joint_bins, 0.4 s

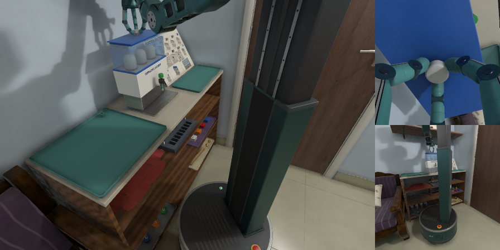R joints 70 61 70 -17 -94 -160, 257 -574 1159, 0 -1 -100, 11 99 -1, 25, tips 0 -21 152, 17 10 152, -19 11 152. Torso joints 745. Base. Camera 363 467 1362, -25 -75 -61, -94 33 -2

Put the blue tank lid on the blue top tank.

128 124 126 127 132 131 17 128 128 128 128 128 128 128 128 128 128 128 128 128
